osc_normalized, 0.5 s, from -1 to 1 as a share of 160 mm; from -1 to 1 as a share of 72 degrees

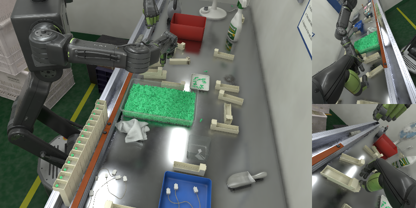R 542 13 83, -1 0 -100, 28 96 0, 9, tips 15 35 124, 23 59 125, 6 59 125, -10 40 66, -22 39 59. L 494 182 200, 1 0 -100, -1 100 0, 3, tips 18 -34 107, 18 -61 108, 6 -43 74, -10 -40 66, -21 -39 60. Base. Camera 214 -1072 870, 19 69 -69, 97 -23 4

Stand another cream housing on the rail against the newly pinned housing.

[-0.077, 0.014, 0.014, -0.001, 0.003, 0.000, 0.82, 0.000, 0.000, 0.000, 0.000, 0.000, 0.000, 0.000, 0.000, 0.000, 0.000, 0.000, 0.000, 0.000, 0.000, 0.000, 0.000, 0.000, 0.000, 0.000, 0.000, 0.000, 0.94, 0.000, 0.000, 0.000, 0.000, 0.000, 0.000, 0.000, 0.000, 0.000, 0.000, 0.000, 0.000, 0.000, 0.000, 0.000, 0.000, 0.000, 0.000]
